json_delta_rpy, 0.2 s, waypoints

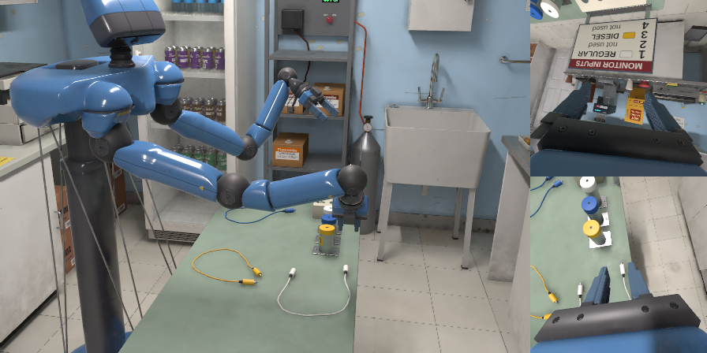R 737 -124 165, -1 57 -82, 100 2 0, 34. L 633 474 343, 77 -28 -57, 34 94 0, 94. Base. Camera 751 -1561 815, -17 93 -34, 98 18 1

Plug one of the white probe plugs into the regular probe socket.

{"right": {"position": {"x": 0.3, "y": 0.1, "z": -19.4}}, "left": {"position": {"x": 0.4, "y": 0.1, "z": -19.5}}, "base": {"forward": 0.1, "left": -0.1, "turn_left": 0.0}}
